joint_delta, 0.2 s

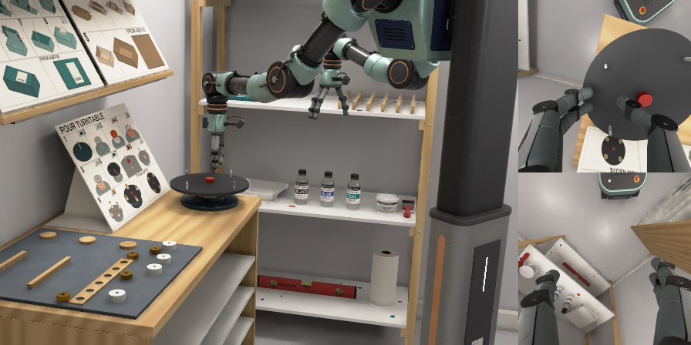R joints 37 -7 72 -6 -109 -88, 601 -189 222, -1 0 -100, 0 100 0, 126, tips 0 -75 146, 12 74 147, -12 74 147. L joints 37 3 51 2 -87 -40, 611 258 108, 0 1 -100, -78 62 1, 33, tips 0 26 146, 12 -25 146, -12 -25 147. Torso joints 936. Base. Camera -1066 1401 595, 76 -60 -25, -61 -79 3

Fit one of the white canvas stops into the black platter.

R486487531484486499500 L479509538511486496501t500500500i500500500m500500500 B505494502
